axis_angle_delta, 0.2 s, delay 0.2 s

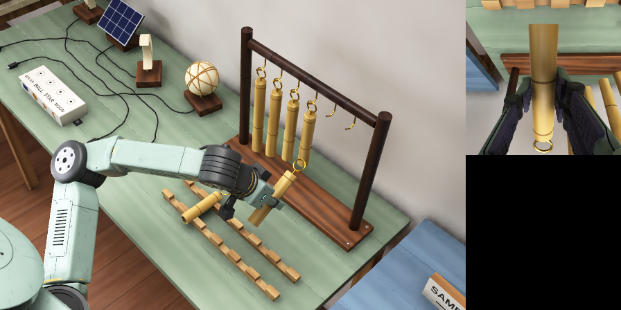R 699 -174 193, 55 -16 -82, 25 97 -2, 26. Camera 35 -533 1141, 56 39 -73, 58 -82 0

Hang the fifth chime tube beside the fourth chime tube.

position: 6.2 -0.8 2.9; rotation: -0.27 -0.96 -0.02 18.7; gripper: 2.0
